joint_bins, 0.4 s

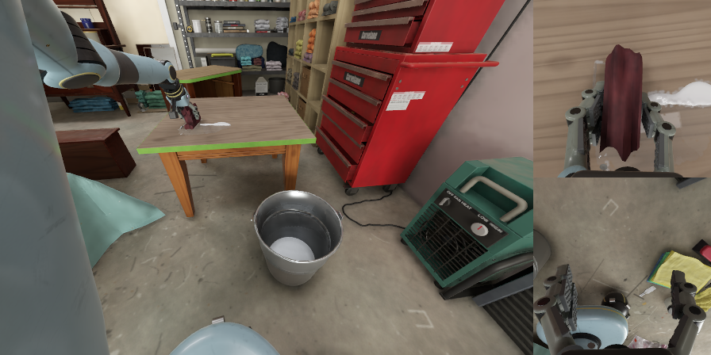R joints 54 0 77 0 -115 0, 622 -241 506, -4 0 -100, 0 -100 0, 104. L joints 28 65 45 64 -45 4, 461 861 497, 40 38 -84, 69 -72 0, 35. Torso joints 108. Head 46 39. Camera 154 61 785, 54 56 -63, 72 -69 0

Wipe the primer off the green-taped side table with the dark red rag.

128 128 128 128 128 128 255 147 122 112 122 126 113 66 128 128 128
